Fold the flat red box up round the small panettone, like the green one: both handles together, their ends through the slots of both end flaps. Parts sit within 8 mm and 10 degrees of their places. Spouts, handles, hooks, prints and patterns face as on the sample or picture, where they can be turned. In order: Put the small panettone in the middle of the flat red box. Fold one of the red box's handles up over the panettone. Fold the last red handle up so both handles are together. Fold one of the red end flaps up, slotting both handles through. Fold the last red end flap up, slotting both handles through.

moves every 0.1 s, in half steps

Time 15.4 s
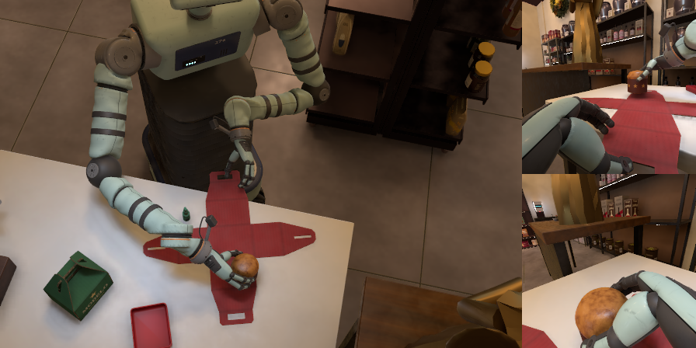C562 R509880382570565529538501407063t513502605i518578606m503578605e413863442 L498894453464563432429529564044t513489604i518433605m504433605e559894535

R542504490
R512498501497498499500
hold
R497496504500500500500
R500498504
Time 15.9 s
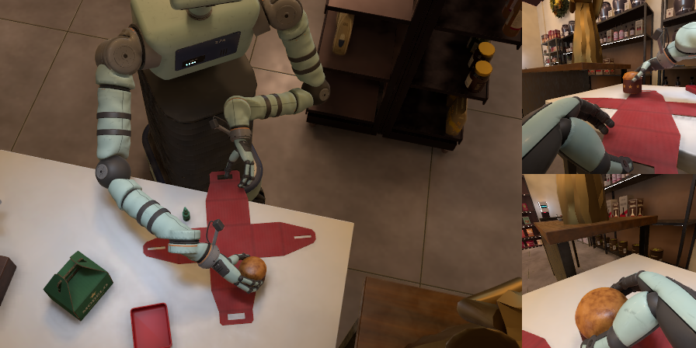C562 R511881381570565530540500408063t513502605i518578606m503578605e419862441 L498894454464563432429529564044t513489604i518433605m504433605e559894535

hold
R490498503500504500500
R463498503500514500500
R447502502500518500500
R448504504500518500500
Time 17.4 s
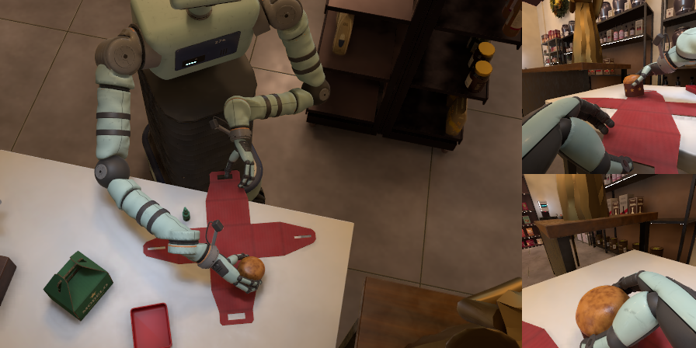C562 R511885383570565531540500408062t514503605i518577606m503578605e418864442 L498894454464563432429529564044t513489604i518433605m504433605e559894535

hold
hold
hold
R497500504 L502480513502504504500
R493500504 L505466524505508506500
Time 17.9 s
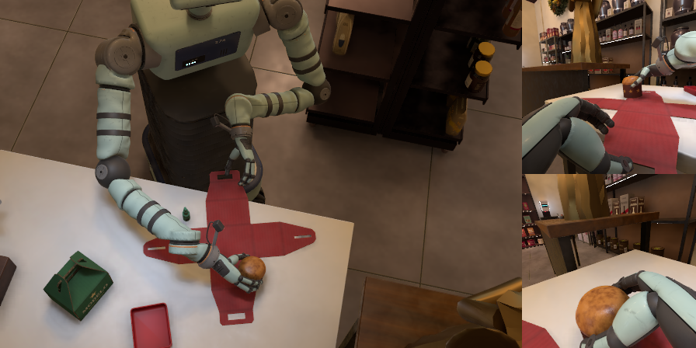C562 R511885383570565531540500408062t514503605i518577606m503578605e418864442 L498891455461564433430526566044t513489604i518433605m504433605e560894535

R486498503t499510500i499493500 L517478534507504510500e522496520
R476496501500504500500 L527496540508494512500e519502537
R463490498500508500500 L524512539507490510500e509508545
R453488497500510500500 L520520530505490511500e505508540
R456490498500510500500 L513526516505488511500e499508530
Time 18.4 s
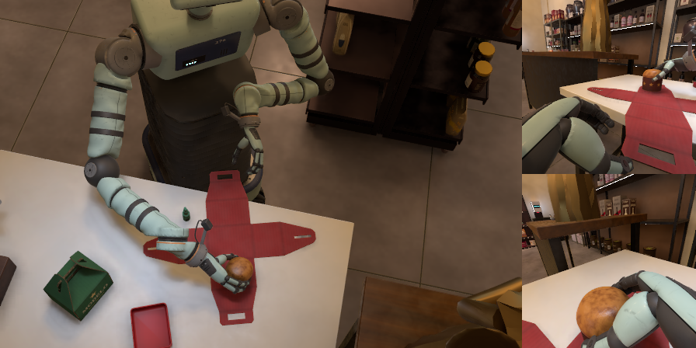C562 R502884382571565526534500406062t512502605i518577605m503578605e411865443 L504894464458564435424514563044t513489604i518433605m504433605e563895545

R468496498500506500500 L509530504507488510500
R485500501500502500500 L505530493508488512500
R496506502 L504526482508488512500
L503514474507490510500
L500496473505492509500e471510488
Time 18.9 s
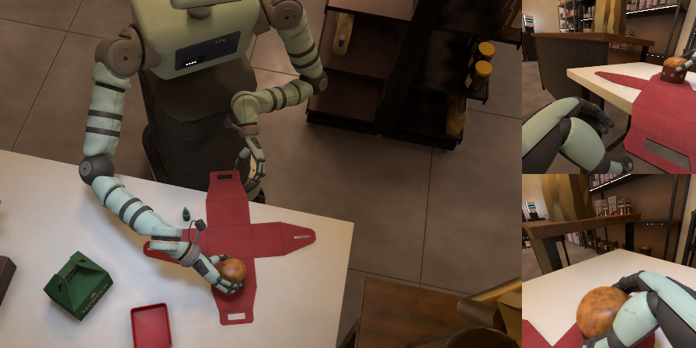C562 R499885381572565525533500406062t512502605i518577605m503578605e407865444 L505900460458564435417502556044t513489604i518433605m504433605e558898547

L502460477501494506500e460514487
L502424481e457510472
L503404483498500501500e455504456
L503396479496500502500e459496438
L503396471t500499500e459488424
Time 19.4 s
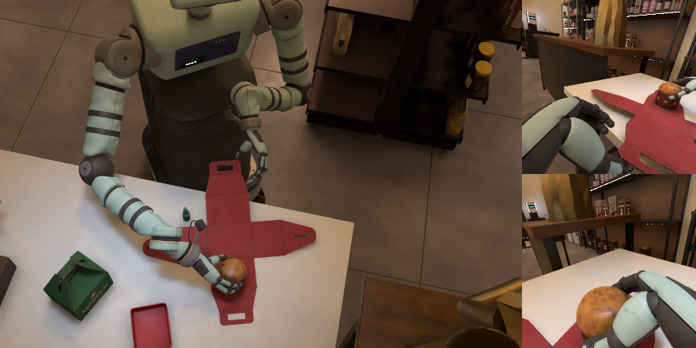C562 R499885381572565525533500406062t512502605i518577605m503578605e407865444 L506878453457562434416500554045t513490604i518433605m504433605e546900537

L503400462496500502500e453480421
L504404455495498503500e455472420
L507408447495498503500e461464419
L508414440495500503500e482452415
L507418434495500503500e512438413
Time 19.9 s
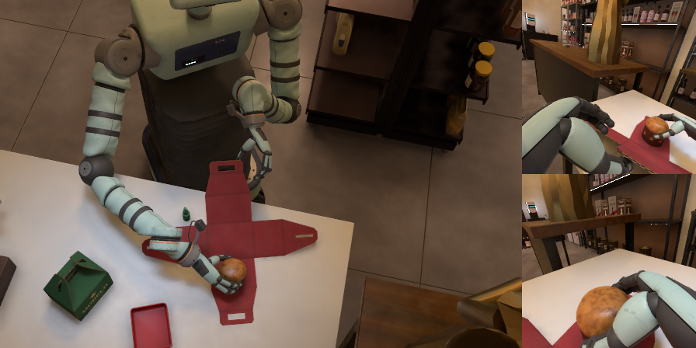C562 R499885381572565525533500406062t513502605i518577605m503578605e407865444 L507853438456559432416500554044t512489604i518433605m504433605e535891514

L509424428495498503500e529430420
L509430426495498503500t501499500e541426430
L510446436495500503500e544434446
L510464457e533456468
L503498505e513500503
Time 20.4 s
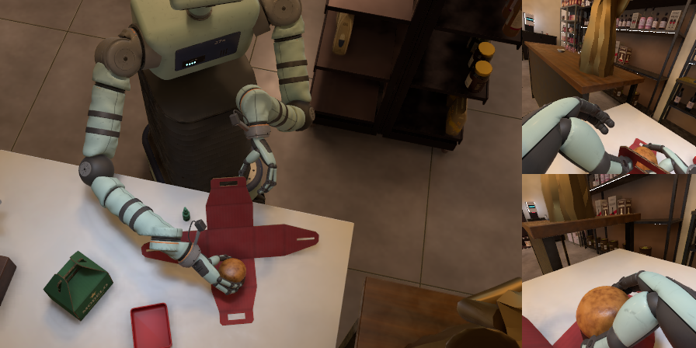C562 R499885381572565525533500406062t513502605i518577605m504578605e407865444 L509840422455556431416500554044t513489604i518433605m504433605e543873497

L496532554499498498500e500540536
L494554577503500496500e500558554
L494566581e505562563
L494574577504500498500t500501500e513558570
L493580571505500497500e522550574
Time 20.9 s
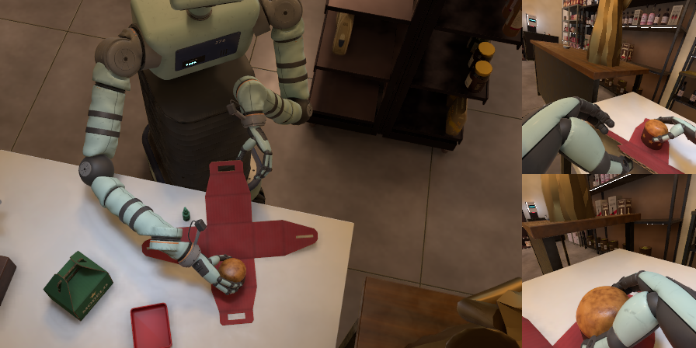C562 R499885381572565525533500406062t512502605i518577605m504578605e407866444 L507857442457558431416501554044t513489604i518433605m504433605e543887512

L492586564505500497500e533540578
R501494502 L494590559505500497500e533536582
R501482502 L496594549505500497500e534530581
R499468503 L496598540e528526582
R497458513500498500500 L497600530504502498500
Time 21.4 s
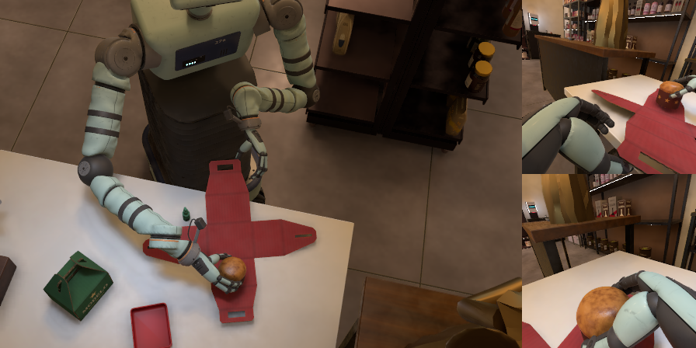C562 R499881382572565525533500406062t512502605i517577605m503578605e407864444 L505883455458562433416501554044t513489604i518433605m504433605e551897534

R497458529500492500500 L497598524505502497500
R496472558500486500500 L498586519
R493492584500478500500 L500566513e506506539
R491510597500474500500 L500536509e492508529
R492522594500476500500t502510500 L500512504e489506514
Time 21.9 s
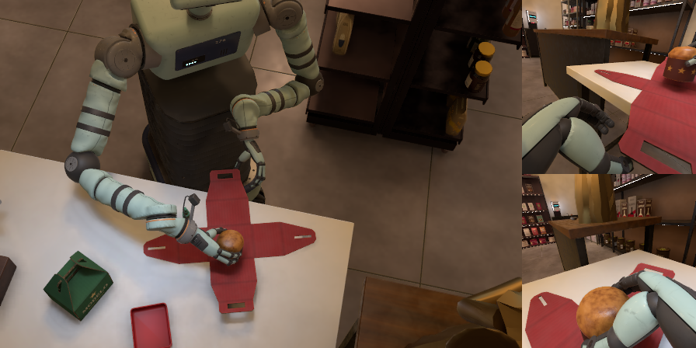C562 R497879401566565537548500412062t512502605i517577605m503578605e398864446 L505901458458564435416501554044t513489604i518433605m504433605e555899547

R494516559502484499500
R499506521
hold
hold
R500506504 L501496502502500499500t500497500i500503500m500503500
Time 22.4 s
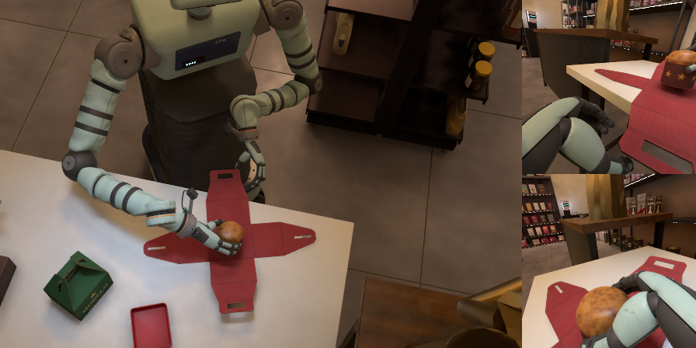C562 R497881406565565540552501415062t513502604i517577605m503578605e395867449 L505902458458564435416500554044t513489604i518433605m504433605e554900548

R500516504 L502494504t500495500i500505500m500505500
R502518504 L501484502500502500500t500495500m500505500
R502514504 L497470499496506497500t500495500i500505500m500505500
R502506504 L496442496494510492500t500496500i500505500m500504500e505492470
L495416489492516488500t500496500m500503500e512486453
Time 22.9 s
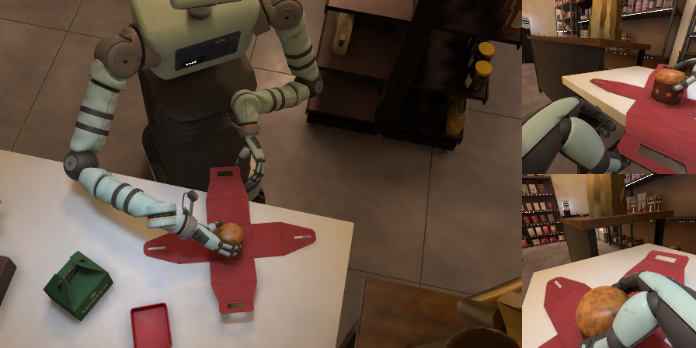C562 R497885406565565540552500415062t513502604i518577605m503578605e395869450 L505892457457564436420505559031t513483604i518440605m504440605e554899545

L495412478487526484500t500498500i500501500m500501500e531472442
Rt499510500m501497500 L498418470482532478500t501490498i500506499m500504499e555456436
L499428467481536476500t502482495i500511497m500506498e568444439
L497438468481536476500m500506498e571434446
L498446470479536477500t499505501i500495501m500498501e571428455
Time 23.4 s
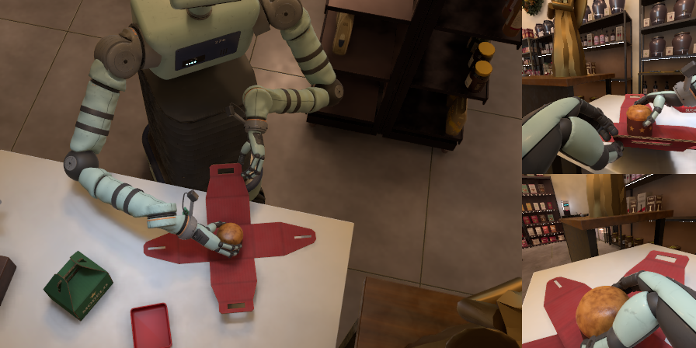C562 R497885406565565540552500415062t513502604i518576605m504578605e395869450 L503873448452564440446531578007t514468601i518451603m504446603e568886529

L498452470479536477500t499513504e569424463
L496462479482536478500t498516504i500492502
L495470487482536478500t500511502
L495476491481536476500
L495478494482534478500
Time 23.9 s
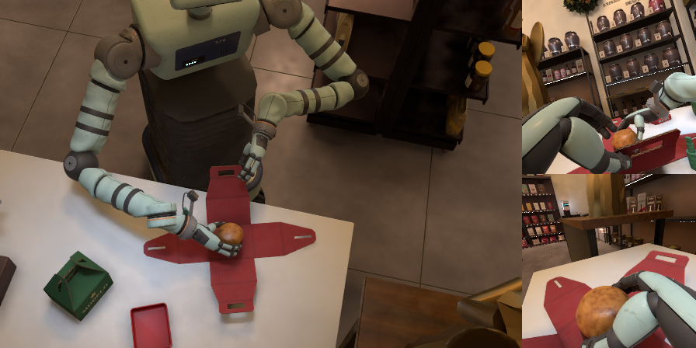C562 R497885406565565540552500415062t513502604i518576605m504578605e395869450 L502864443447566446484554582033t512487605i518442605m504442605e583868522

L498486496489522488500t501499500
Lt501497499
Lt501496499
L499496503500500500500t501495499
Lt501495499
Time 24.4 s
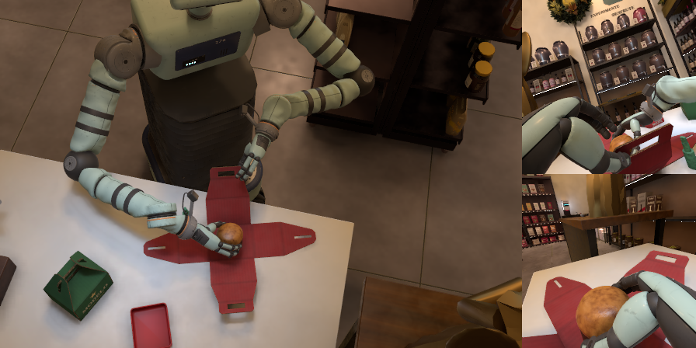C562 R497885406565565540552500415062t513502604i518576605m504578605e395869450 L502863443446566448491557582030t513484605i518442605m504442605e586863522

hold
Lt500496500
hold
Rt501507500i499496500m499498500 L501502506t499500500i500502500m500504500
Rt500502500i500499500m500499500 L499520525t500502500i500504500m500505500e503514519
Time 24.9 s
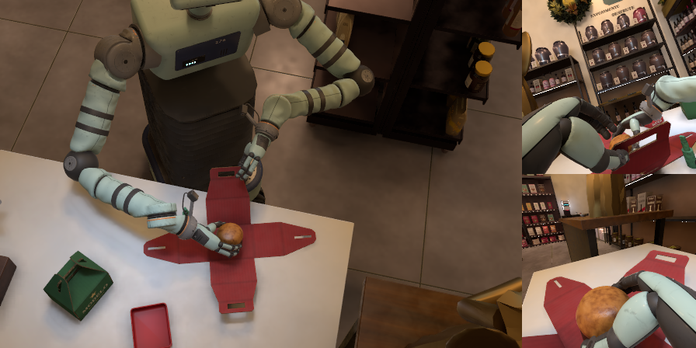C562 R497885406565565540552500415063t513502604i518576605m504578605e395869450 L502864444446566448491557582026t513481605i518442605m504443605e586863522

Rt500499500i500501500m500501500 L497534538m500505500e500526531
Rt500499500i500502500m500502500 L497524529i500504500m500505500e499520525
R499496503t500499500i500502500m500502500 L498508514i500504500m500505500
R495490498t500498500i500503500m500503500 Li500504500m500505500
R487480493t500493500i500506500m500506500 Li500504500m500506500
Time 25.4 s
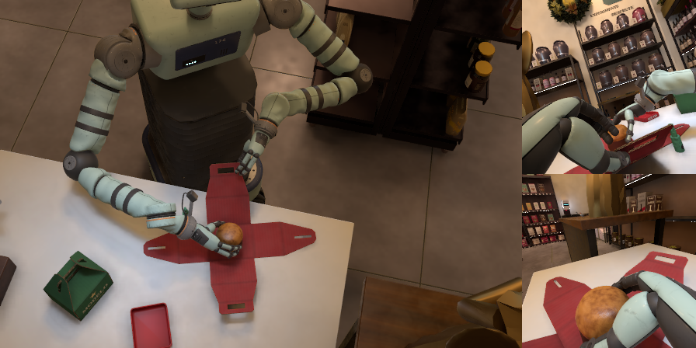C562 R496885406565565540552501415068t513499604i518579605m504580605e395868450 L501869449446566448491557582021t513483605i518448605m504450606e586867527

R476468488t500490499i500509499m500509500 Li500504500m500506500
R466458481500504500500t500493499m500506500 Li500504500m500506500
R460458473504510500500t500497500i500503500 Li500504500m500505500
R460468466513518498500m499500500 Li500505500
R469484462519530497500e491492500 Li500505500
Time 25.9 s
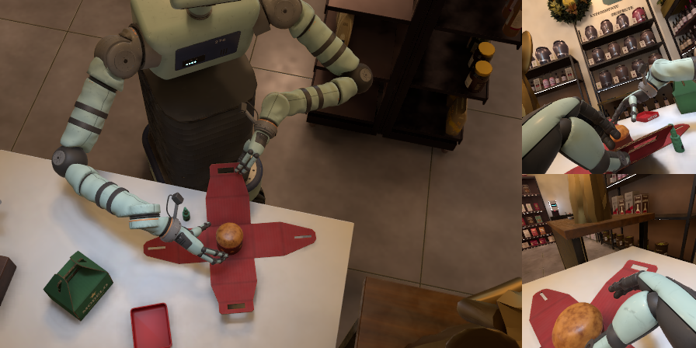C562 R487876399568563538546504411080t512490603i518588604m504588605e390862448 L501869449446566448491557582015t513483605i518454605m504458606e586867527

R477498460525538496500 Lt500497500
R483502462527542495500 Lt500492499i500502499m500502499
R483502462525542496500 Lt501487498i499504498m500504498
R481504463525542496500 Lt501483496i499507496m500505497
R483504462527542495500 Lt501486496
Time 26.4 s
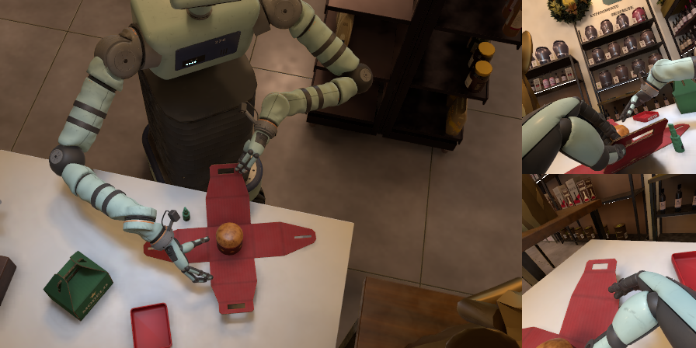C562 R482877386583551521506529405080t513491604i518588605m503588605e388860448 L501869449446566448491557582000t513472603i517461603m503461604e586867527

R484502463527542495500 Lt501488496i500506497m501507497
R487502462525540496500 Li500505498
R493512452520532499500 Lm500508497
R504522442513522500500
R519526436506512499500 Lt500488496
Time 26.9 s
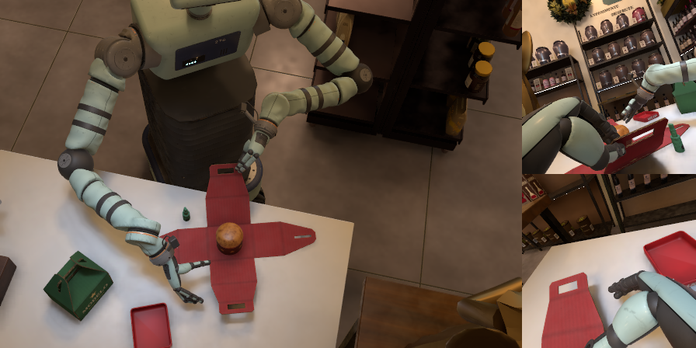C562 R481881371588546506481547414080t513491604i518588605m503588605e395859445 L501869449446566448491557582000t514473603i517463603m506462605e586867527

R533526441 Lm498507496
R544516462
R548504485
R547498499
R540496504
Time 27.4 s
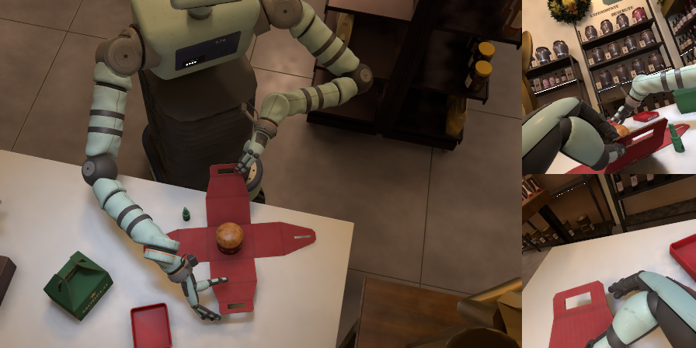C562 R492885364589546505480547414080t513491604i518588605m503588605e411859441 L501869449446566448491557582000t514473603i517462603m505462605e586867527

R524496503
hold
hold
Lt501487496i499505499
hold
hold
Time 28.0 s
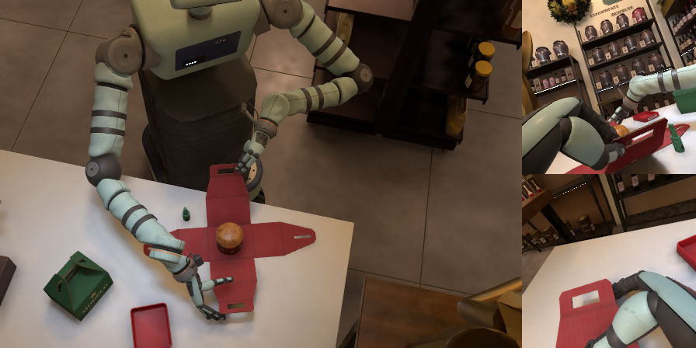C562 R495885364589546505480547414080t513491604i518588605m503588605e413859440 L501869449446566448491557582000t514472603i516462604m505462605e586867527

L499498503
hold
L496498502
hold
hold
R496466515494490501500t500506501i500497501m500497500 L501492497
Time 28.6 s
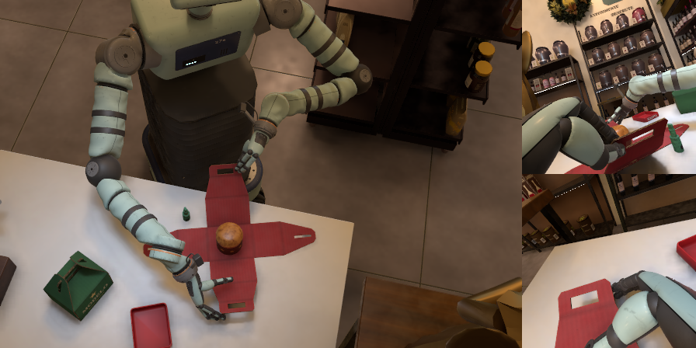C562 R495885364589546505480547414080t513491604i518588605m503588605e413859440 L501869449446566448491557582000t513473603i516463604m505462605e586867527

R493438526489478501500t500512501i500491501m500491500 L501484493
R488432533485472501500t500510501i500488501m500488500 L502478486504500500500t502487496i500506497m500508496
R486436534482470500500t500504500m500494500 L503474479510500502500
R486440539482470500500t500503500i500499499m500495500 L503470471517500503500
R488446547481470498500t500503500i500499499 L505468462526500503500m501505496
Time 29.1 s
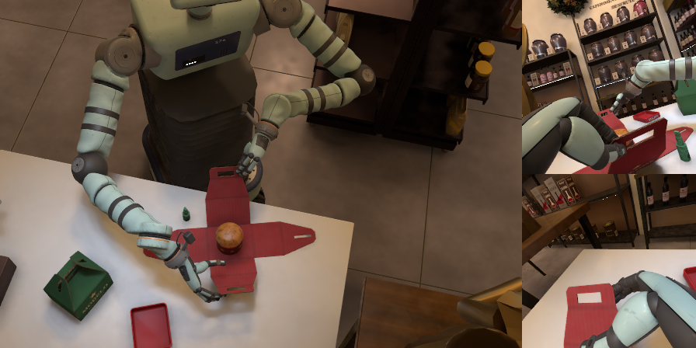C562 R492869373585549519502534406063t513501605i518576606m503577605e404855440 L502864444445569453491551586000t514473604i515463603m503463605e587860521

R487450554481468498500i500501500m500499500 L505468453537500502500
R485456559480468497500t500508501i500496501m500498500 L505470444544500502500
R485464564480470497500t500513500i500492501m500496500 L507472434549500504500
R488472569480470497500t501514499i500491500 L509478426552498505500
R489480575480470497500t501512498i500491499m500494499 L511484420555498506500t500487496m501504498
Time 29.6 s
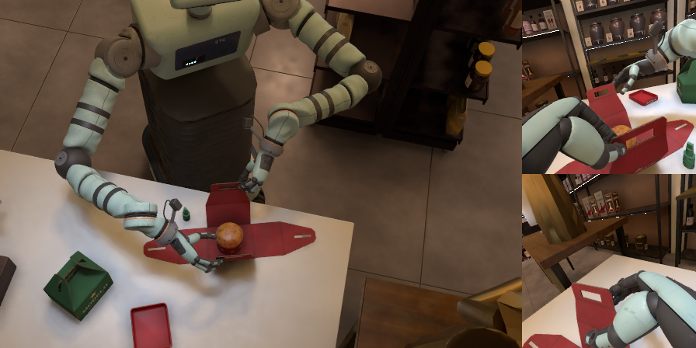C562 R488858389579552533530515406045t513514605i518571606m503573605e393856444 L503858427442580485489511599000t514473604i515463603m503463604e584835504

R487488576481470494500t500490499i500504499m500502500 L510492419557498507500
R489496571484478495500t499487500i500508499 L509500426554500504500
R492502560487488496500i500509499 L507504438545500504500
R500502540493506499500i500505499 L504502464527500504500
R506500526498524501500i500500501 L501500488510498502500
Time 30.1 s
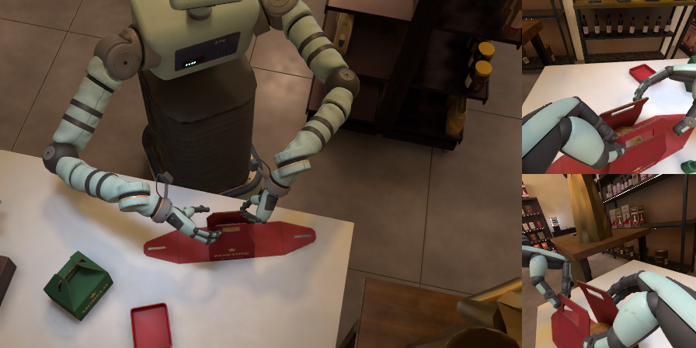C562 R485858405576555535541500409058t513505604i518577605m503575605e384860450 L505858410438576520491467594000t513472604i515462604m502463605e566825489

R510498520500532500500i500498501e496514509 L503498501503498501500t500488496i501508497m502506497
R510498515499534498500
R510498511500534500500 L502498504499498498500
R509498509502532499500 L500496504496498497500
R507496501499522498500 L500494513493500499500
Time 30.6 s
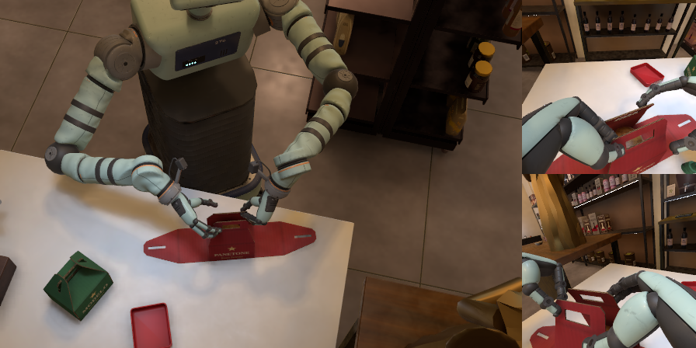C562 R487858408583554510511500401058t512504604i518575606m503575605e385864453 L505858410438576520489467594000t513472604i515463604m502463605e565825489

R506498495500512500500 L499494521488500499500
R504498496500506500500 L499494516491500500500
hold
hold
hold
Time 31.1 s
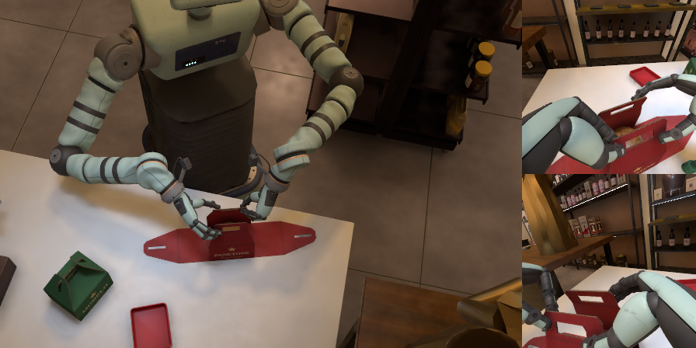C562 R488858406584554504505500400058t512504604i518575606m503575605e386866452 L505857412438577515489472596000t513472604i515463604m502463605e569826491

Rm500499500 Lt500491497i501506497m502505497
Lt500497499i501502499m501501499
L500496504t500501500i500499500m500499500
Lt500501500i500498501
Lt500501500i499498501m499498500
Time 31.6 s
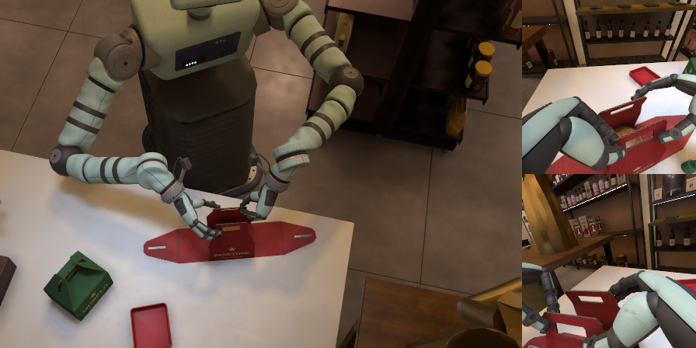C562 R488859406584554504505500400058t512504604i518575606m503575605e386866452 L505857412438577515489472596001t513475604i515461604m503461606e569826491

Lt500502500i499498500m499498500
Lt500505500i498490501m499491500
Rm501499499 Lt500512500i500484501m499482500
Lt500515500i501480501m500480500
Lt500517500i502478500m501481500
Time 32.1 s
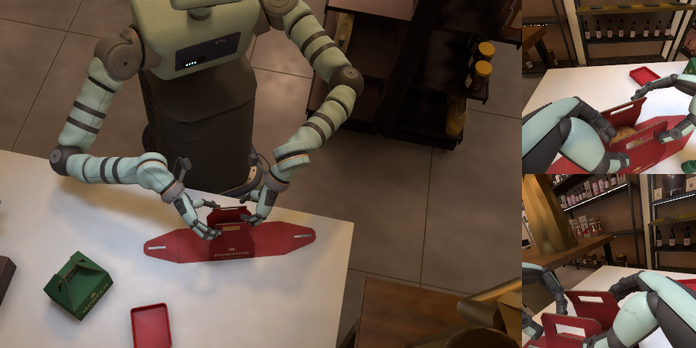C562 R488859406584554505505500400058t512504604i518575606m504574605e386866452 L505857412438577516489472596031t512487604i515444606m502443605e569826491

Lt500516500i503480500m501482500
Rm500499500 Lt500510500i501484499m501486500
Lt500503500i502488499
Rm499498501 Lt500499500i502492499
Lt500497500i503494499
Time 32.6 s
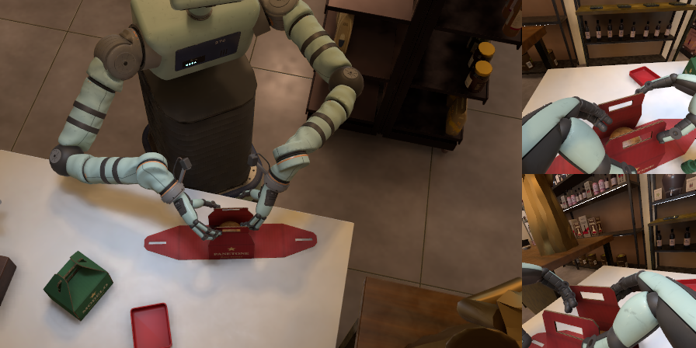C562 R488859406584554504505500400059t513504604i518576606m504576605e387866452 L505857412438577515489472596059t512498604i517424605m503427605e569826491

hold
L504494504
Ri500498499 L522484507i501499500
L539476511i500500501
Ri500499500 L545484513492498502500i499501501
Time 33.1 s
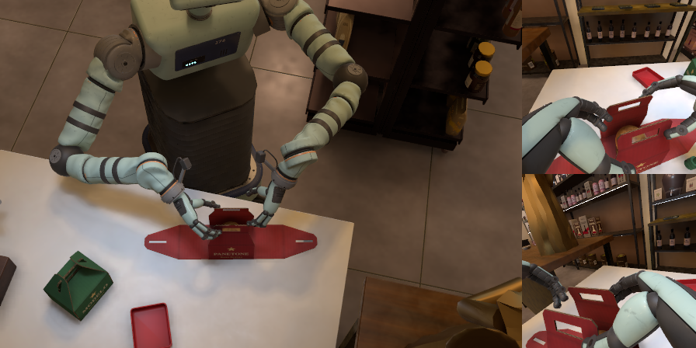C562 R488859406584554505505500400057t513504604i518574605m503574605e387866452 L511854413438577514489473596059t512496604i519422605m503427605e572825493

Ri500501500 L542496512482496505500i499503501
L538512512475492508500i499504500
L532526511469490509500i499503500
L528550502468488507500
L522574491471488506500
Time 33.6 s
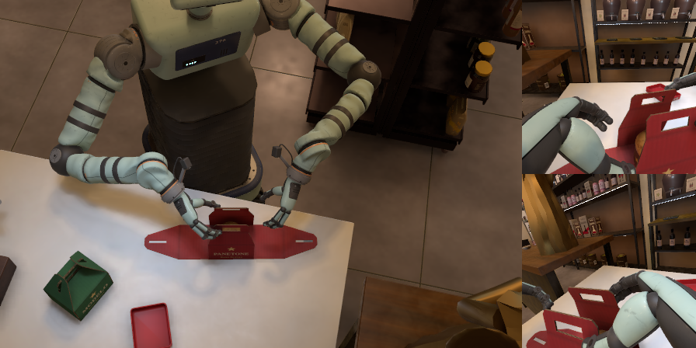C562 R488858406584554505505500400058t513504604i518575605m503574605e386866452 L520863414433574489481498598057t512496604i518426605m503427605e583835504

L518590482475488504500
L511598481479488502500
Rm500500499 L492598488487492502500
Rm500501500 L475592495494496501500
L477568498
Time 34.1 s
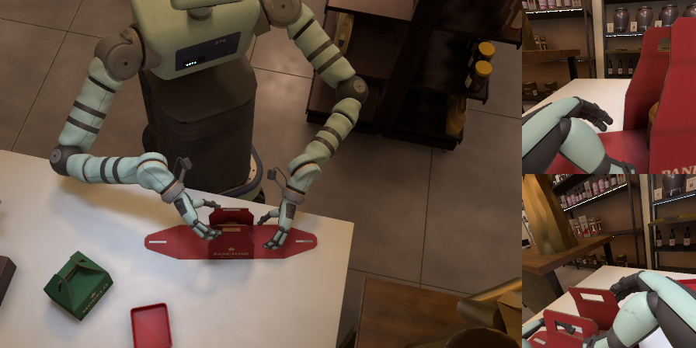C562 R488859406584554505505500400058t513504604i518575605m503575605e387866452 L518889409433570475475510596057t512496604i518426605m503427605e579856508

L489546501
L497532504e489508496
L499522503e494504496
Rm500499500 L499520503
Lt495500500
